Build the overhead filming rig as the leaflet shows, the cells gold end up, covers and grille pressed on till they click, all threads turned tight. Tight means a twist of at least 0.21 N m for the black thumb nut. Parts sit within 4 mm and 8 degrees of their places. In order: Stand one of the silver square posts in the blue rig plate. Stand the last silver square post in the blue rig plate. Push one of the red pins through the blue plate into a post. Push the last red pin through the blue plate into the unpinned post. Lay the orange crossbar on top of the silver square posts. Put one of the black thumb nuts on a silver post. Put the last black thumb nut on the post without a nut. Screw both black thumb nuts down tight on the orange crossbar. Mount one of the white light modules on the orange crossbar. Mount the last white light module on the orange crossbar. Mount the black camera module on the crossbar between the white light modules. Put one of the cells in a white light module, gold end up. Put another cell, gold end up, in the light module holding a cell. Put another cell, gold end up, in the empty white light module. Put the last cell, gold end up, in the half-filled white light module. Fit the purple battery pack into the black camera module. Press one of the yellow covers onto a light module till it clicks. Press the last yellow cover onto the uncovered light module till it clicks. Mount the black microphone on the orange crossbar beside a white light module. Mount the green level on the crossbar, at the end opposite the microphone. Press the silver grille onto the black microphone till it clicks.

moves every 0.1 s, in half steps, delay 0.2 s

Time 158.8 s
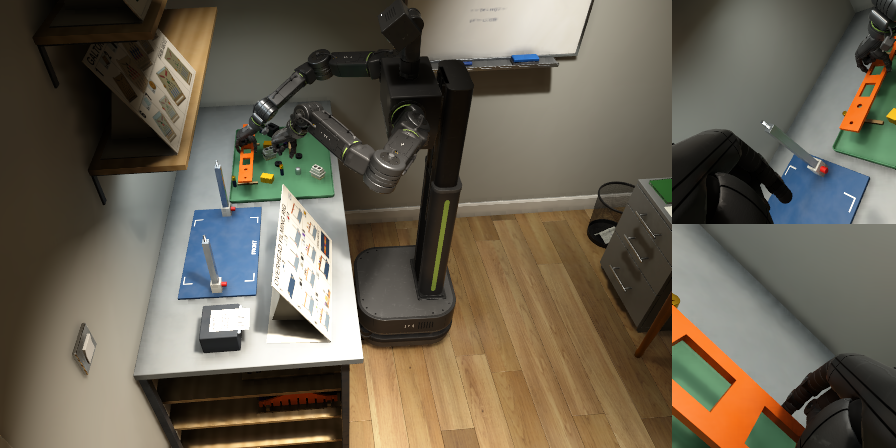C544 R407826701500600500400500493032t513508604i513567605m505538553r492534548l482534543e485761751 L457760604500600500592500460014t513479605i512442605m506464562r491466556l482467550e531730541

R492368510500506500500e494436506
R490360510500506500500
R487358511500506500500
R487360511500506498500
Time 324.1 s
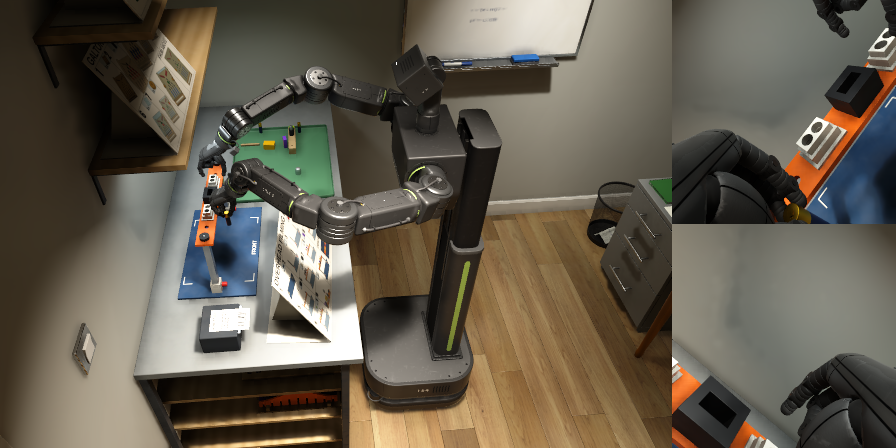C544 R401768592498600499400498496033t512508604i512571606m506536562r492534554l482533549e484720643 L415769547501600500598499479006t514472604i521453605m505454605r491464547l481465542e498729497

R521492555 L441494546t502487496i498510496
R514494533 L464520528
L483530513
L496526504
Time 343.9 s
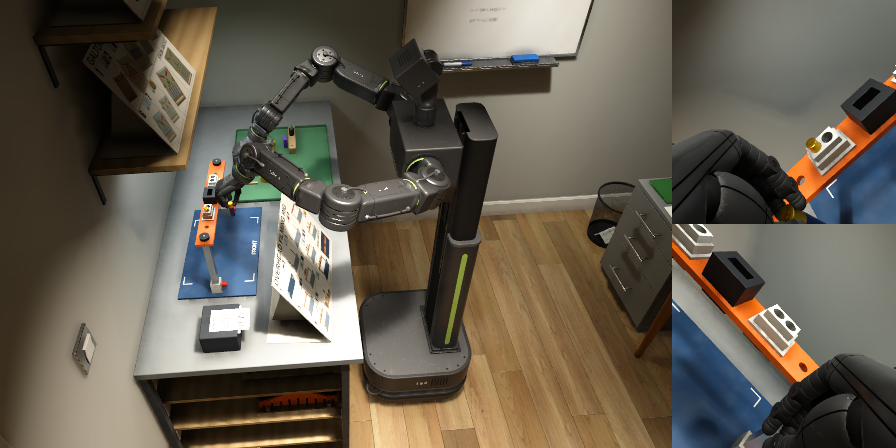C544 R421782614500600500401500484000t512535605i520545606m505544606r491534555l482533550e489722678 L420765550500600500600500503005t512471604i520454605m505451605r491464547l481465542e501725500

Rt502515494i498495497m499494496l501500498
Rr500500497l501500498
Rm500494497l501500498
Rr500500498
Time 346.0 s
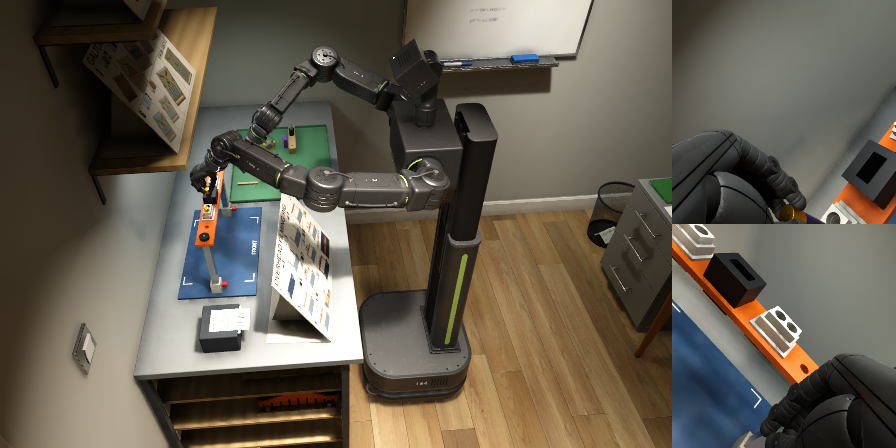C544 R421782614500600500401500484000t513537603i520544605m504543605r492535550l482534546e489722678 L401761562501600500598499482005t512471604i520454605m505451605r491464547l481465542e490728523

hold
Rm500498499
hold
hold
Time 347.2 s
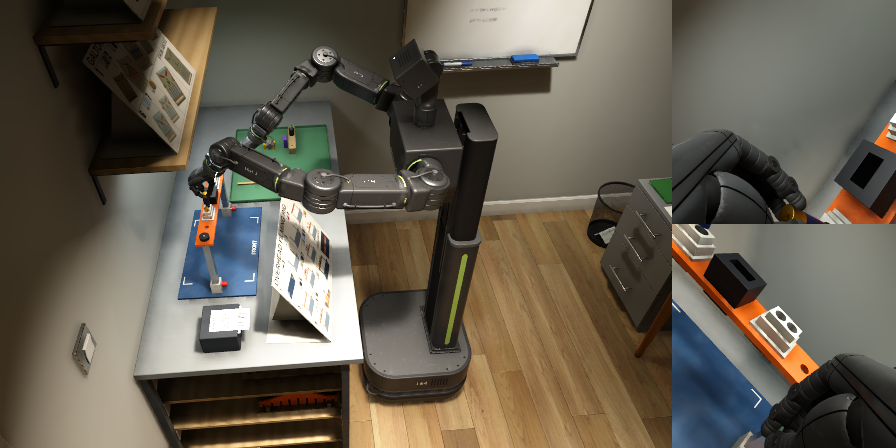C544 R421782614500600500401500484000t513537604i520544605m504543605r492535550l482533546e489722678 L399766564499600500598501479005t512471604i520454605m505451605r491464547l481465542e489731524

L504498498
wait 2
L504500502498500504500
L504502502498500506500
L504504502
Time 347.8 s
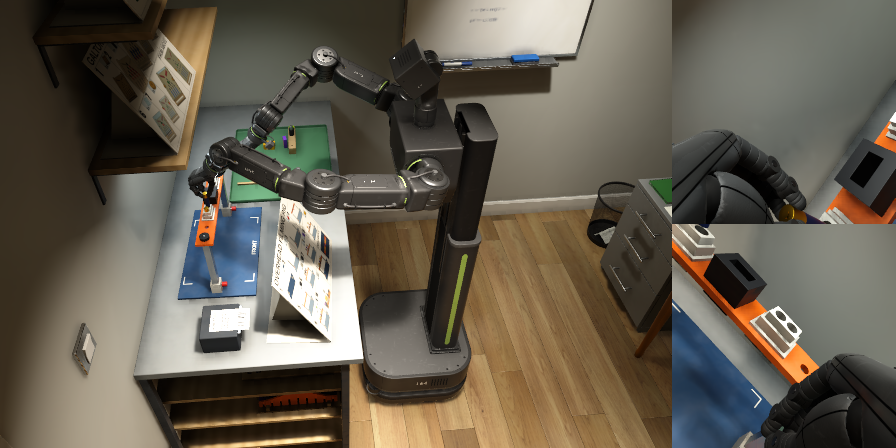C544 R421782614500600500401500484000t513537604i520544605m504543605r492535550l482533546e489722678 L399766563499600500598501479005t512471604i520454605m505451605r491464547l481465542e489731523

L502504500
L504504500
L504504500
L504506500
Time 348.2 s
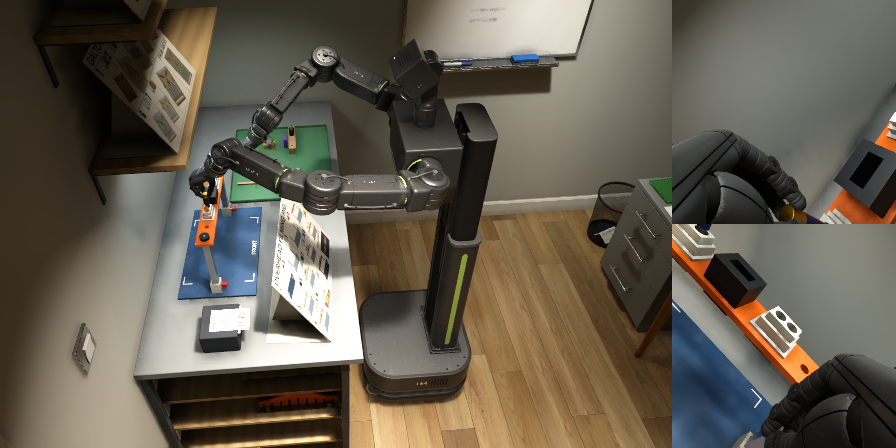C544 R422782614500600500401500484000t513537604i520544605m504543605r492535550l482533546e489722678 L399766564497600499598503479005t512471604i520454605m505451605r491464547l481465542e489732523

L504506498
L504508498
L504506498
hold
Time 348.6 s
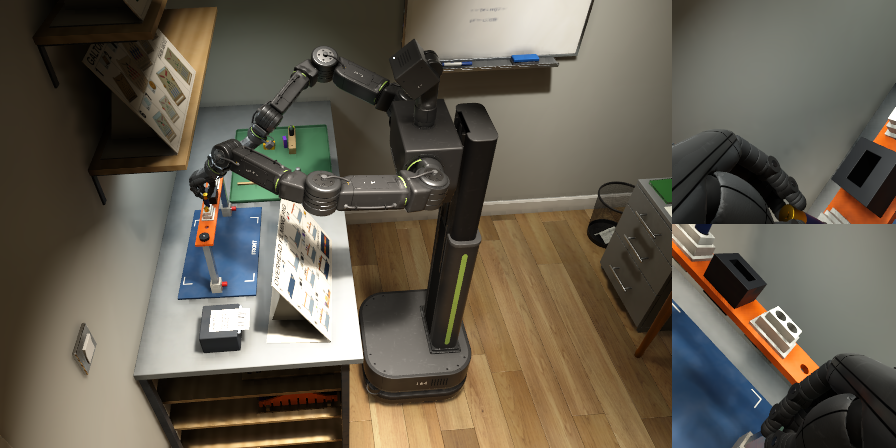C544 R421782614500600500401500484000t513537604i520544605m504543605r492535550l482533546e489722678 L399767564497600499598503479005t512471604i520454605m505451605r491464547l481465542e489732522

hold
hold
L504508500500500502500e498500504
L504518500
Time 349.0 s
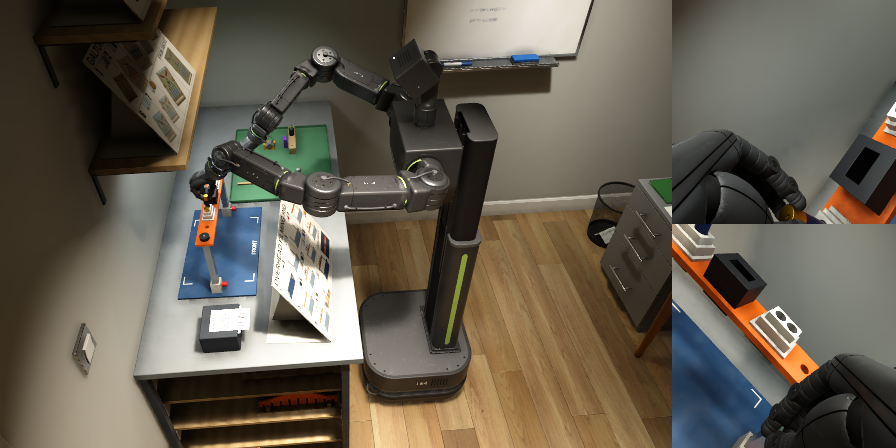C544 R421782614500600500401500484000t513537604i520544605m504543605r492535550l482533546e489722678 L399768564497600499598503479005t512471604i520454605m505451605r491464547l481465542e489733522

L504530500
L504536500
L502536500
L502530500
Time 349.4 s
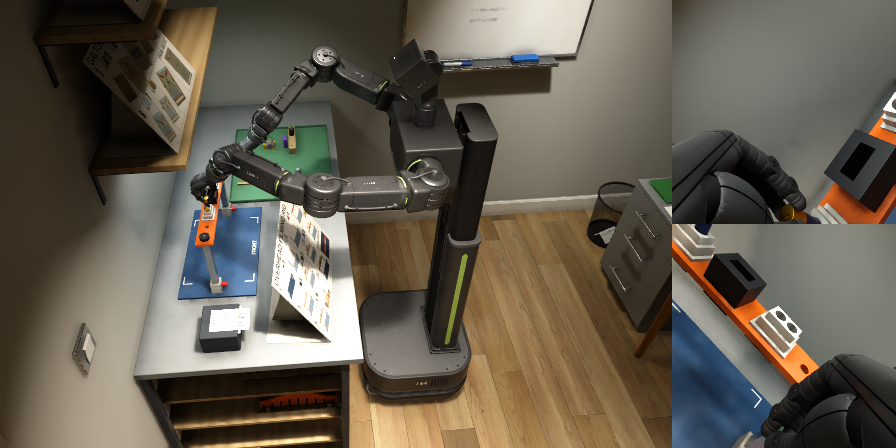C544 R422782614500600500401500484000t513537604i520544605m504543605r492535550l482533546e489722678 L399771564496600499598504479005t512471604i520454605m505451605r491464547l481465542e489733521

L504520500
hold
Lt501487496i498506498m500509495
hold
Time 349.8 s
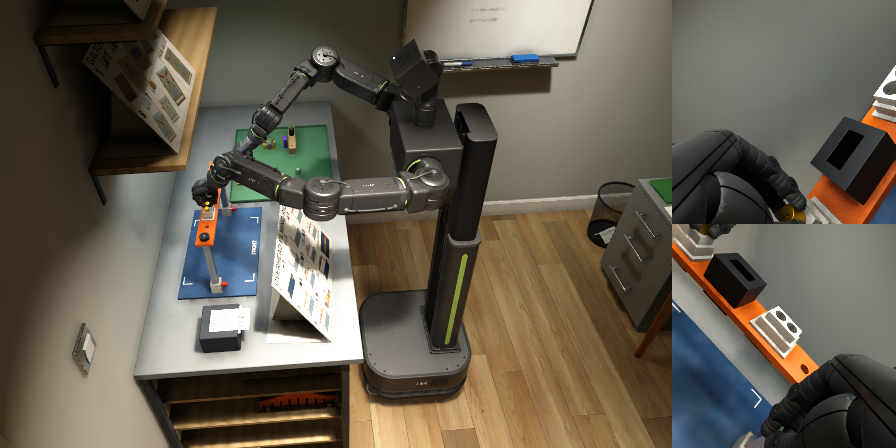C544 R421782614500600500401500484000t513537604i520544605m504543605r492535550l482533546e489722678 L399776564496600499598504479005t512471604i520454605m505451605r491464547l481465542e489735521

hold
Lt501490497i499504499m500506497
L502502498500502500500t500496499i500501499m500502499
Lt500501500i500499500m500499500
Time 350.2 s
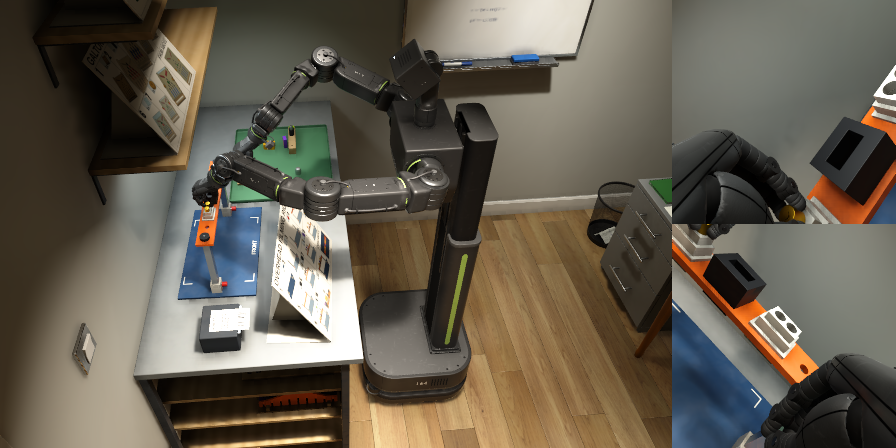C544 R422782614500600500401500484000t513537604i520544605m504543605r492535550l482533546e489722678 L399776564496600499598504479006t512471604i520455605m505452605r491464547l481465542e489736521

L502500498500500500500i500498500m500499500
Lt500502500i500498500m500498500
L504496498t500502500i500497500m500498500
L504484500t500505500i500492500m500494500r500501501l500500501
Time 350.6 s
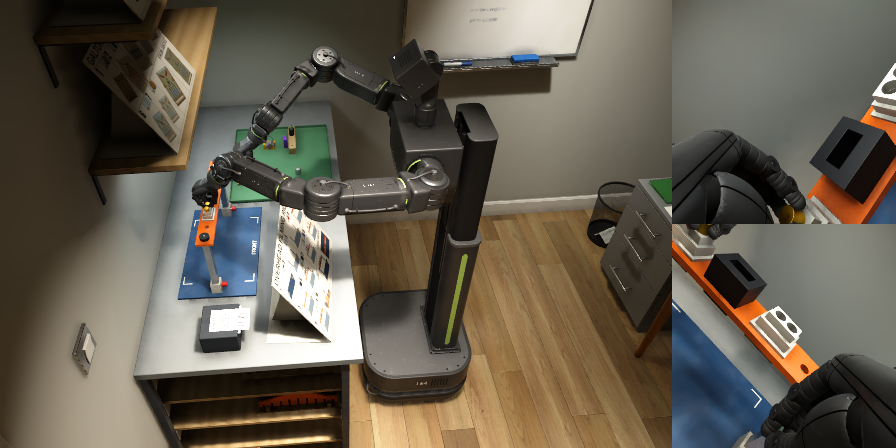C544 R422782614500600500401500484000t513537604i520544605m504543605r492535550l482533546e489722678 L399776564496600499598504479009t512473605i520453605m505450605r491464547l481465542e489736521

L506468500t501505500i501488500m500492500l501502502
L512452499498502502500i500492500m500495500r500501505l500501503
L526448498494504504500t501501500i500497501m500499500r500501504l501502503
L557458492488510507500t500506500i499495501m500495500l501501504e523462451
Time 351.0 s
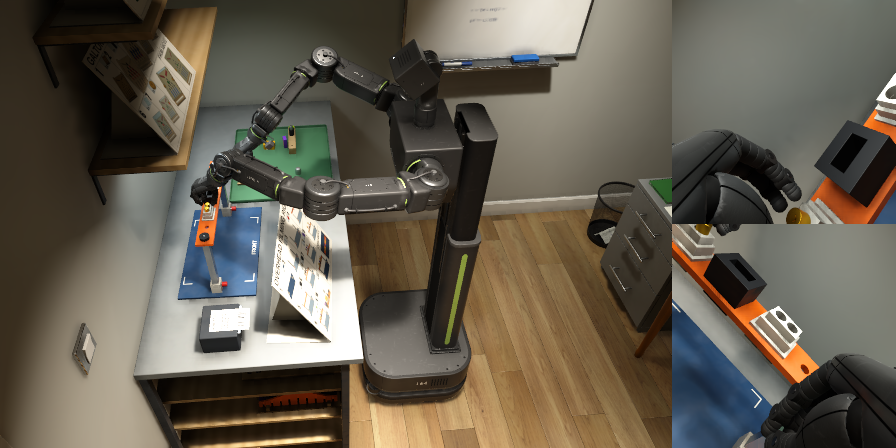C544 R421782614500600500401500484000t513537604i520544605m504543605r492535550l482533546e489722678 L399774564496600499598504479022t512478605i521444605m505443605r491465548l482466544e489735521

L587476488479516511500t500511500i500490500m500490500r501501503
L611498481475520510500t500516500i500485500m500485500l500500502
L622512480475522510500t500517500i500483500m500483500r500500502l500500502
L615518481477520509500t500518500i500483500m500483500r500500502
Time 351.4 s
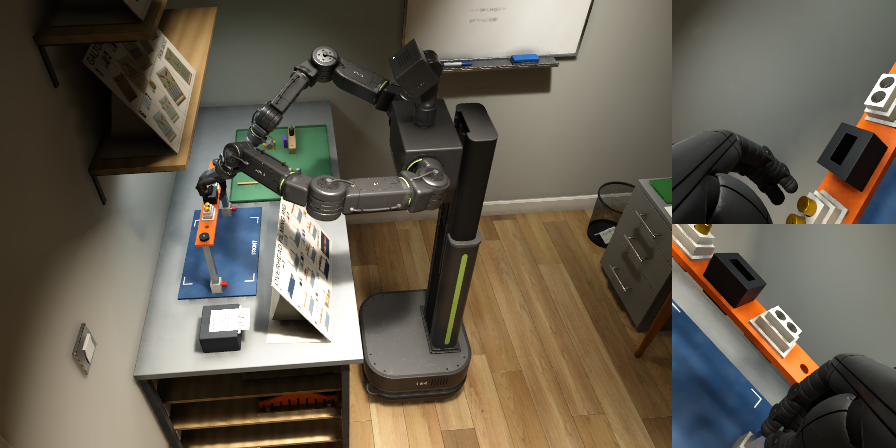C544 R421782614500600500401500484000t513537604i520544605m504543605r492535550l482533546e489722678 L407768563491599492596507473038t513486605i520435606m505435605r492466553l482468548e492729514

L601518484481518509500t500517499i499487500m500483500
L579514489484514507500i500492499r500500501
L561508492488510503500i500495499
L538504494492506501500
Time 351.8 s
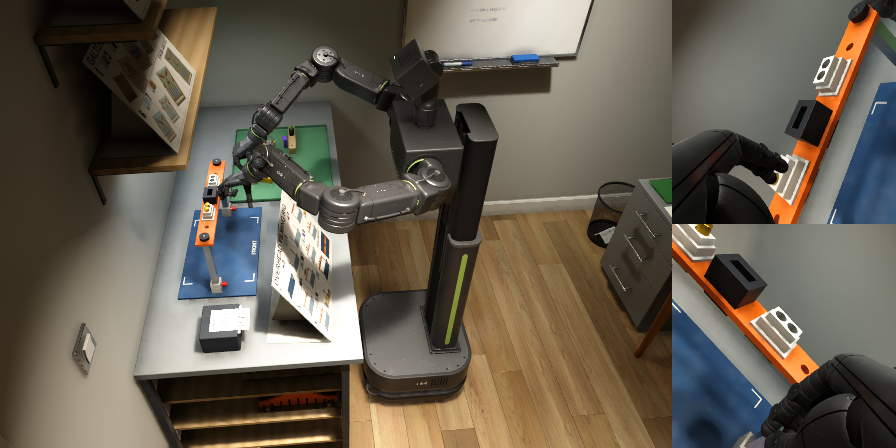C544 R422782614500600500401500484000t513537604i520544605m504543605r492535550l482533546e489722678 L424770559483597481592509462081t512508604i520414605m505413606r492467555l482468550e500727501

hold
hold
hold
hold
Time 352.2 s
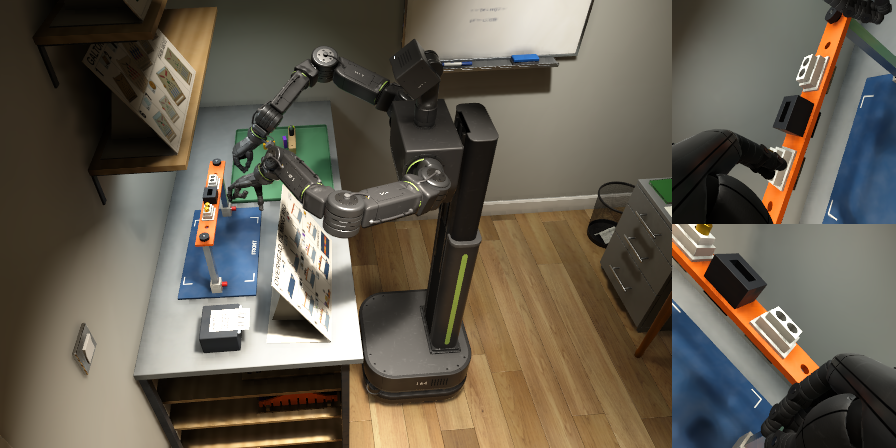C544 R422782614500600500401500484000t513537604i520544605m504543605r492535550l482533546e489722678 L430771558481596477591508459081t513510603i520412605m505410605r492467555l482468550e503727496

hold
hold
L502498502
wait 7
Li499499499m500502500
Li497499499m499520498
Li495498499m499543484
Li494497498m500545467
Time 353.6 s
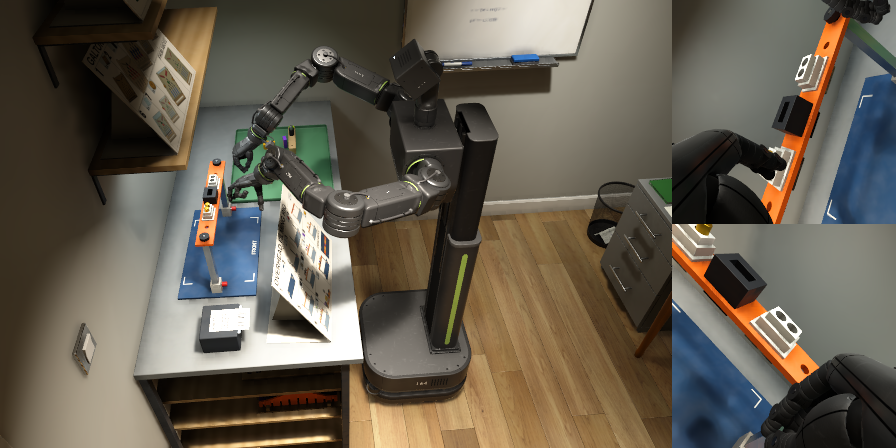C544 R422782614500600500401500484000t513537604i520544605m504543605r492535550l482533546e489722678 L430771559481596477591508459081t513511603i519413605m505412605r492467555l482468550e503727497

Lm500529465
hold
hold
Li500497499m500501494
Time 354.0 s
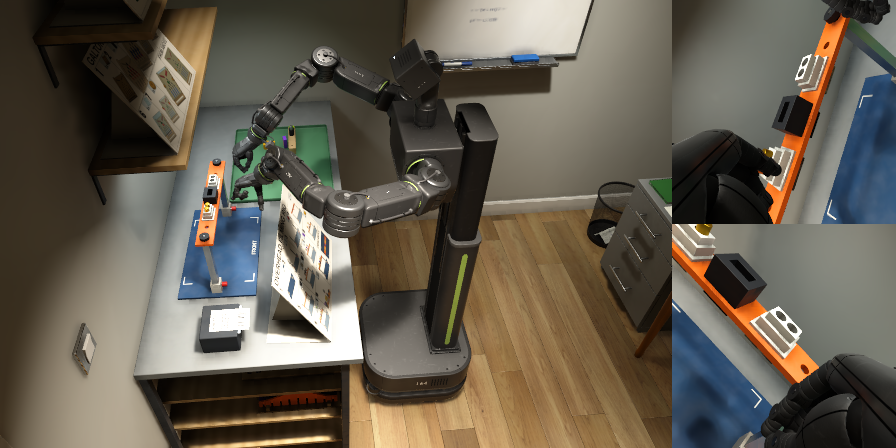C544 R422782614500600500401500484000t513537604i520544605m504543605r492535550l482533546e489722678 L430771559481596477591508459060t513511603i513414605m505462571r492467555l482468550e503727497

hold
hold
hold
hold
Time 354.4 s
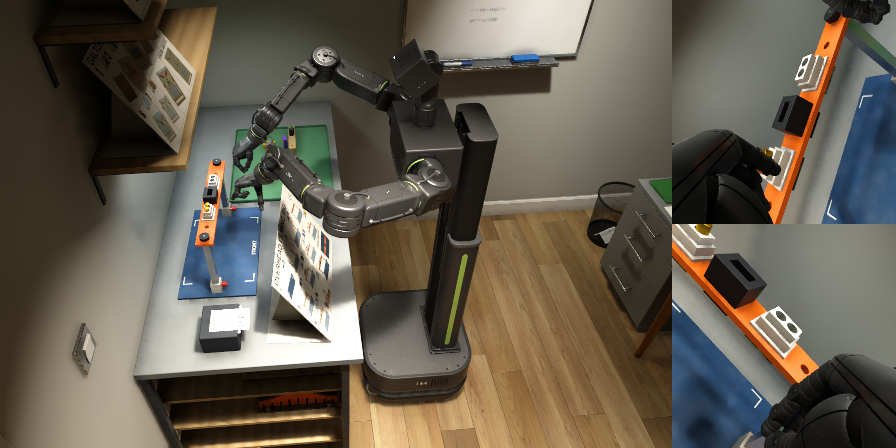C544 R422782614500600500401500484000t513537604i520544605m504543605r492535550l482533546e489722678 L430771559481596477591508459060t513511603i513412604m505463563r492467555l482468550e503727497

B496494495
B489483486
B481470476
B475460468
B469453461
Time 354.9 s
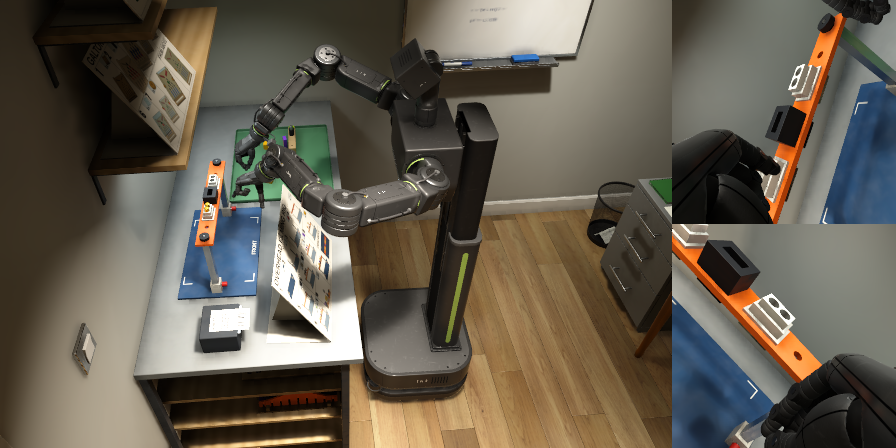C544 R424782620500600501401500486000t513537604i520544605m504543605r492535550l482533546e492722682 L431772565481596479590508456060t513511603i513412604m505463563r492467555l482468550e503727501

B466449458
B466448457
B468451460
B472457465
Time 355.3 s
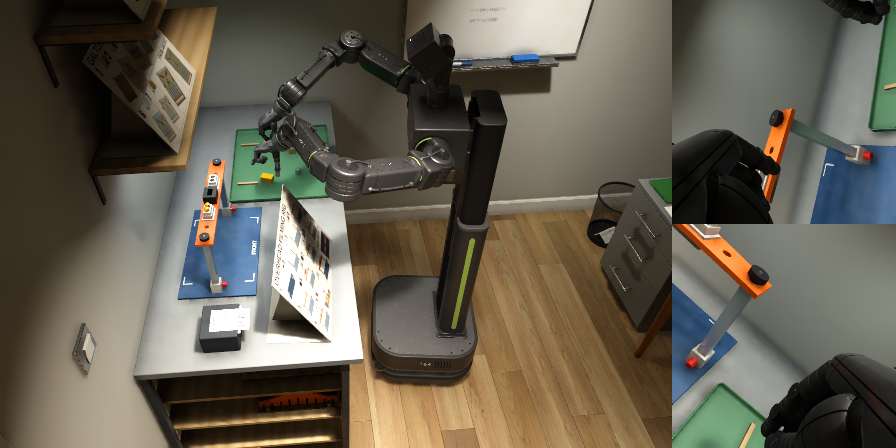C544 R441782660500600500400500497000t513537604i520544605m504543605r492535550l482533546e514722710 L442771605478595480584508446060t513511603i513412604m505463563r492467555l482468550e504726528

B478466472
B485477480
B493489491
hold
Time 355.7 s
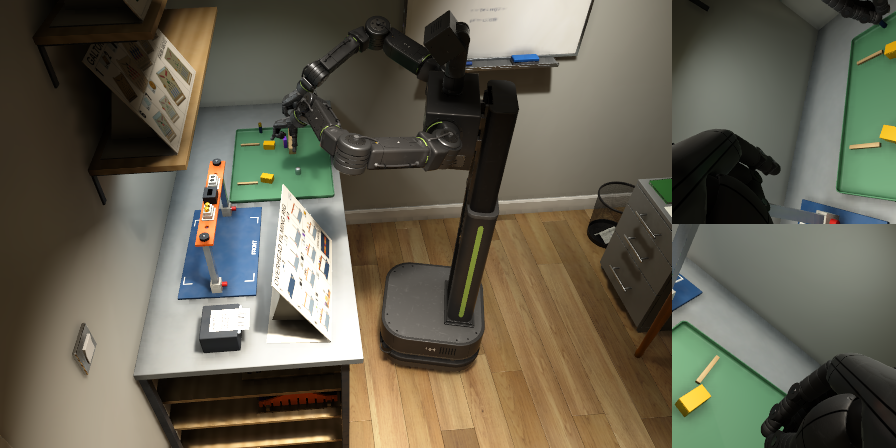C544 R458782690499600500400499507000t513537604i520544605m504543605r492535550l482533546e536722734 L454771635476595482579508439060t513511603i513412604m505463563r492467555l482468550e509727555

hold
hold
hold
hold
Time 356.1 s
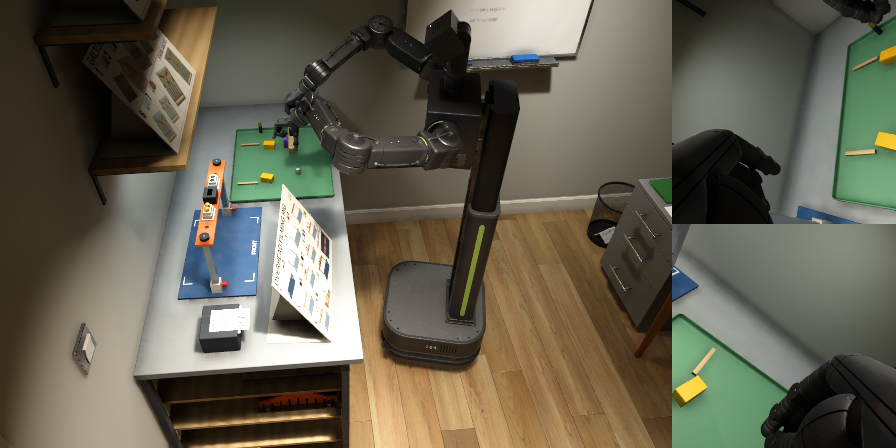C544 R458782691500600501400500508000t513537604i520544605m504543605r492535550l482533546e540722737 L453771635477596483578508438060t513511603i513412604m505463563r492467555l482468550e510727559

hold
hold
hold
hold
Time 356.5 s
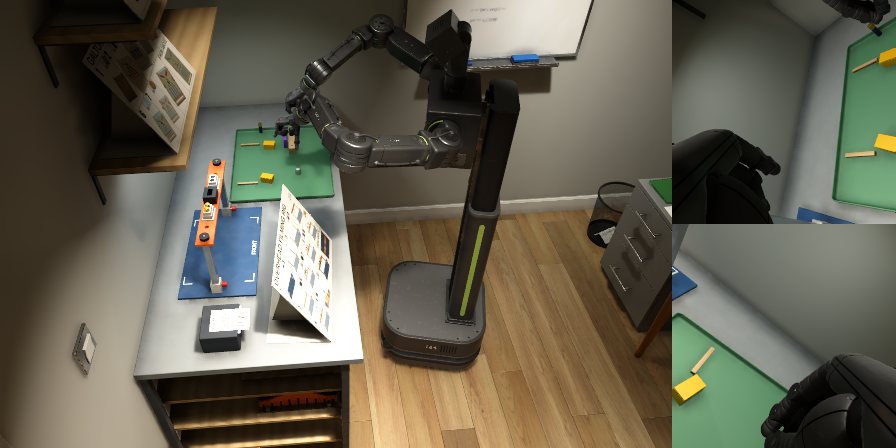C544 R459782692500600500400500508000t513537604i520544605m504543605r492535550l482533546e540722738 L454771637476596482578508438060t513511603i513412604m505463563r492467555l482468550e510726559

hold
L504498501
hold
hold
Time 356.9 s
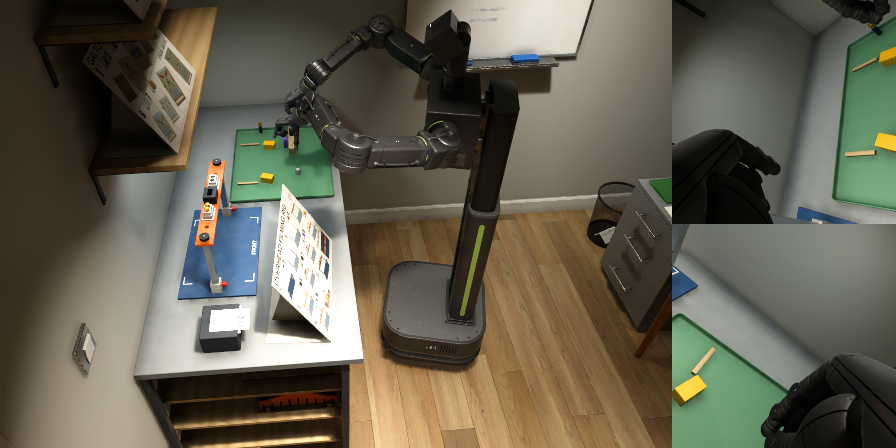C544 R459782692500600500400500508000t513537604i520544605m504543605r492535550l482533546e540722738 L454771636476596482578508438060t513511603i513412604m505463563r492467555l482468550e510727559

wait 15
L517526493495504505500t500492502i500503501
L532554484491510508500t500486501i500509501
L551588477484516513500t500484501i500512501
L566608472480520516500t500488500i500510500
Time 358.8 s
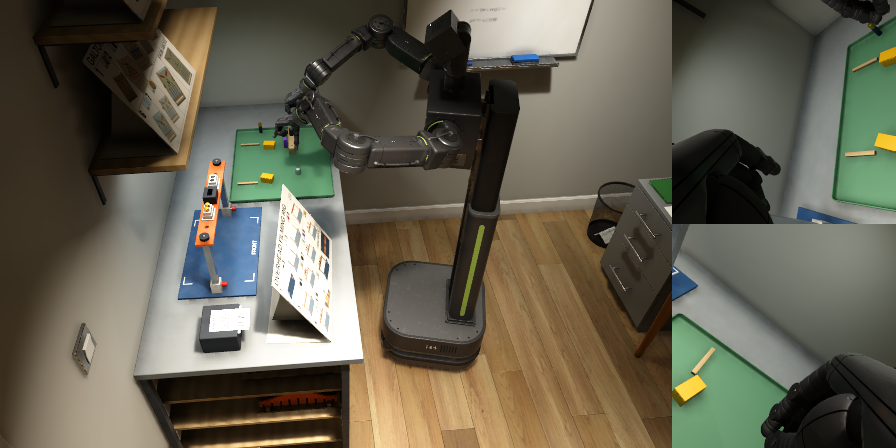C544 R459782692500600500400500508000t513537604i520544605m504543605r492535550l482533546e540722738 L454772636476595482578508438058t513509603i513413604m505463563r492467555l482468550e510727558

L576622470479522518500t500488500e503550473
L582626469477522520500t500487500i500507499e502554477
L584628469477524520500i500510500e502560479
L584630469477524520500t500498500i500511500e500568490
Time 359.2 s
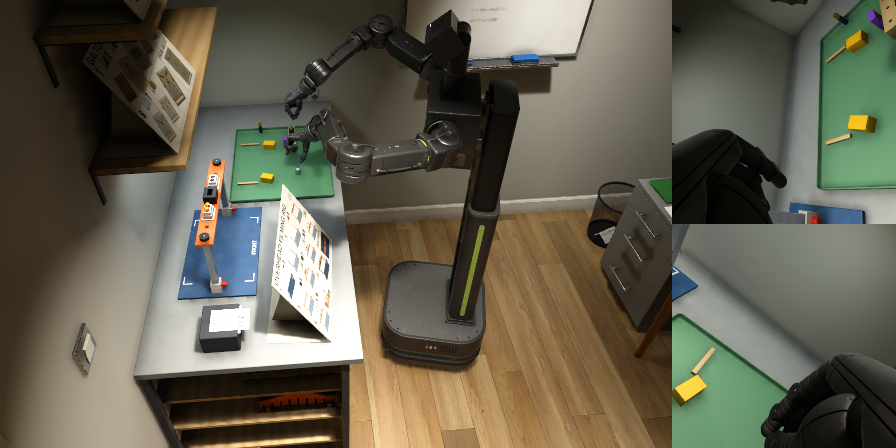C544 R459782692500600500400500508000t513537604i520544605m504543605r492535550l482533546e540722738 L463787632466591476571508430034t513491604i513427606m505463563r492467555l482468550e511733554

L581632467477524518500t500498500i500505500
L575632466477522518500t500501500
L565630464479522518500t500495499i500506499m500500499r500500499
L551626465481520518500t500499500i500503500m501500500r500499500
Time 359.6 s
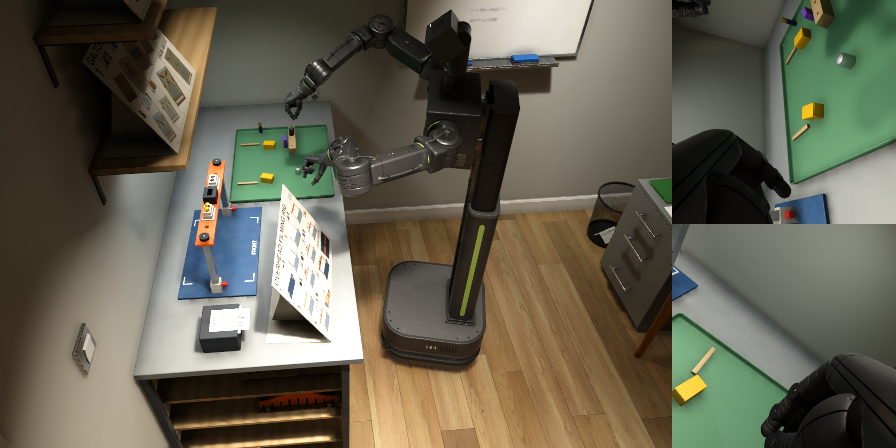C544 R459782692500600500400500508000t513537604i520544605m504543605r492535550l482533546e540722738 L475808627453583470561506421020t513483605i513437606m505464563r492467555l482468550e511744551

L526612465484518515500t500497499i500504499e518580489
L505594469488514510500t501492499i501508499m500500498r500500499l500499499e524574486
L487570472491508508500t500501500i499500500m499500500r500500501l500500501e525558481
L480550477i499497501m500500501r500500501l500500501e520542486
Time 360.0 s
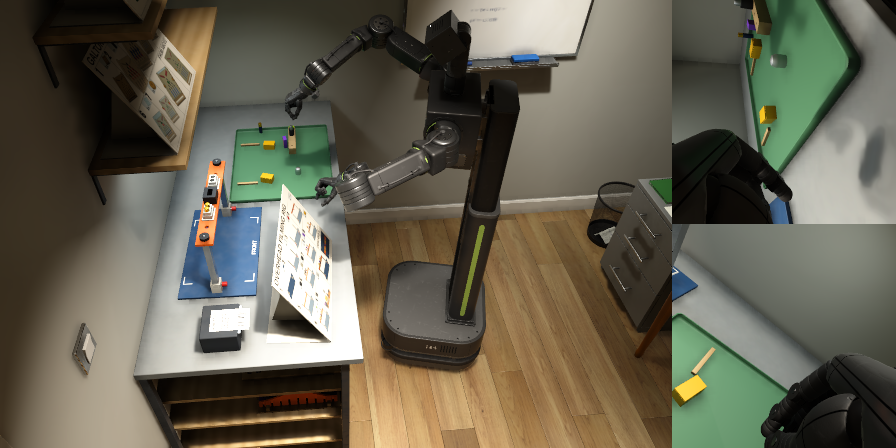C544 R459782692500600500400500508000t513537604i520544605m504543605r492535550l482533546e540722738 L483828621442574467551502414016t513481604i513441605m506464562r492466555l482468550e512757550

L483528487t499504501
hold
hold
hold
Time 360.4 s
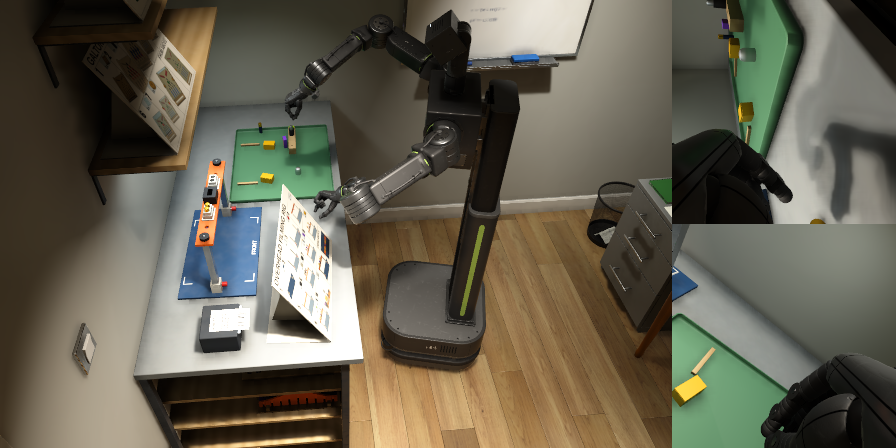C544 R459782692500600500400500508000t513537604i520544605m504543605r492535550l482533546e540722738 L480837617438571466548500412016t513481604i513441606m505464563r492466556l482467550e516765548

hold
L495506495
L488512488502502500500
L481520485
L481520485t500496500i500504500
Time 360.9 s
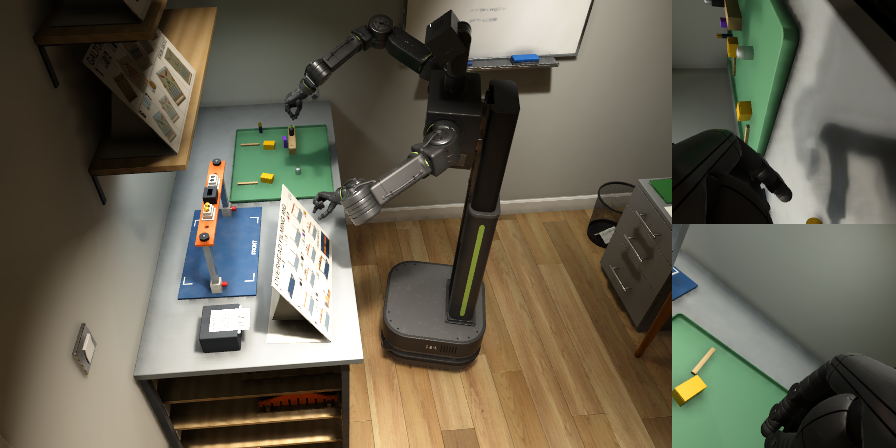C544 R459782692500600500400500508000t513537604i520544605m504543605r492535550l482533546e540722738 L479838617438571466548500412016t512481605i512440606m506464563r492466556l482467550e516765548

L484518489t500494500i500507500
L488514492t500494500i500507500
L491510496t500495500i501507500
Lt500495500i501507500
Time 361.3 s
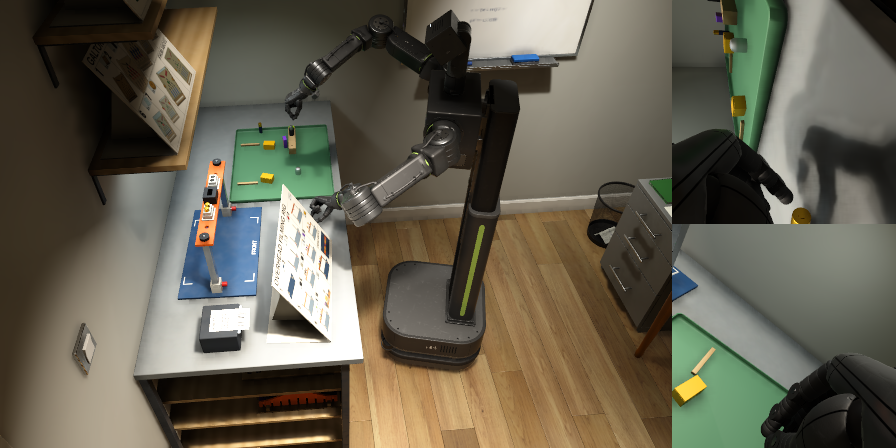C544 R459782692500600500400500508000t513537604i520544605m504543605r492535550l482533546e540722738 L476841615438571467547500412012t512478605i512444606m506464563r492466556l482467550e517766546

L498502498t500495500i501507500
Lt500498499i500504499
L500502498t501493498i501508497m500500498r500500498l500500499
Lt502491497i502509496m500500497l501500498
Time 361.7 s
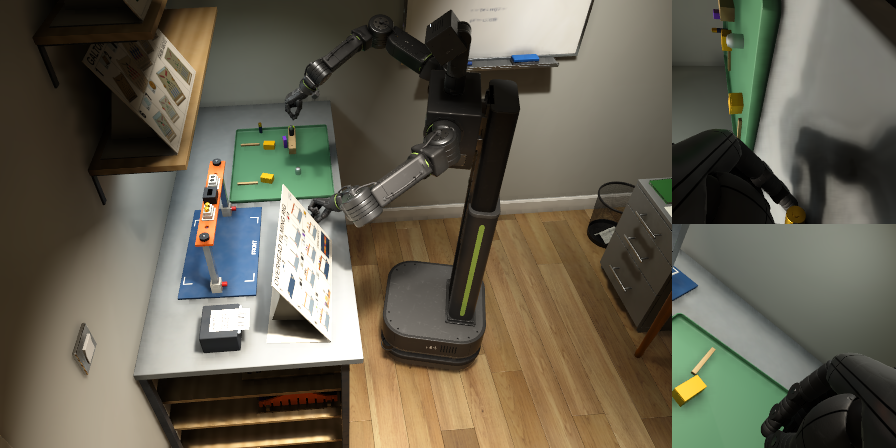C544 R459782692500600500400500508000t513537604i520544605m504543605r492535550l482533546e540722738 L475843614438571467547501412004t512473605i513450607m506464563r492466556l482467550e517767547

Lt501492498i501508497r500500497
Li501509497m500500497l501500498
Lt501491497i502510497r500500498l500500498
Lt501490497i502511496m500500497r500500498l500500498
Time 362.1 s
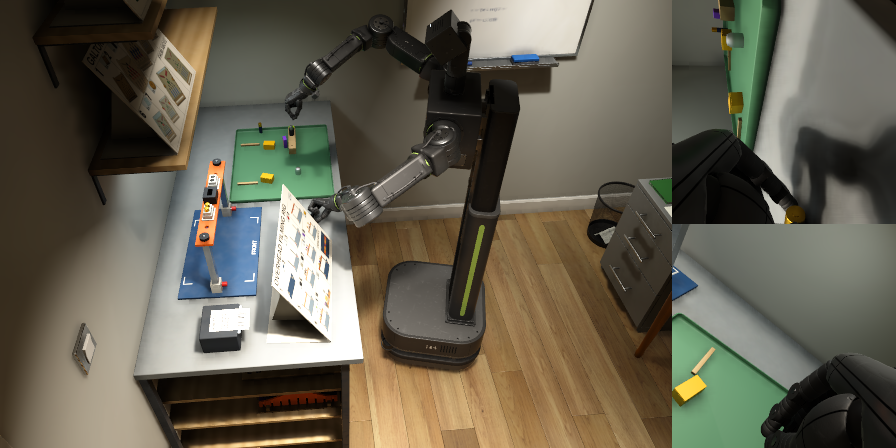C544 R459782692500600500400500508000t513537604i520544605m504543605r492535550l482533546e540722738 L475843614438571467547501412003t512473605i513451606m506464560r492466554l483467549e517767547

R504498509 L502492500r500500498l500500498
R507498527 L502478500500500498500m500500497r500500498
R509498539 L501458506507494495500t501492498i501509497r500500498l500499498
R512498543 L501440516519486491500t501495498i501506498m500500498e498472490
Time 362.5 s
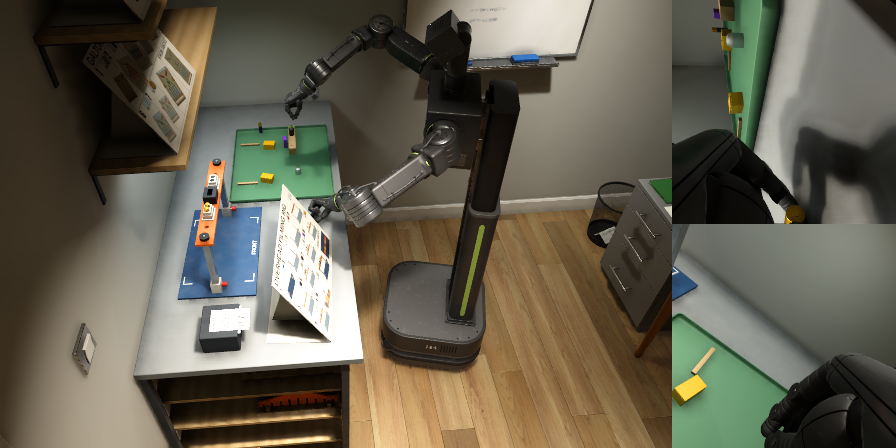C544 R459782692500600500400500508000t513537604i520544605m504543605r492535550l482533546e540722738 L475843614438571467547501412003t512473604i513451606m506463557r492466551l482467546e517767546

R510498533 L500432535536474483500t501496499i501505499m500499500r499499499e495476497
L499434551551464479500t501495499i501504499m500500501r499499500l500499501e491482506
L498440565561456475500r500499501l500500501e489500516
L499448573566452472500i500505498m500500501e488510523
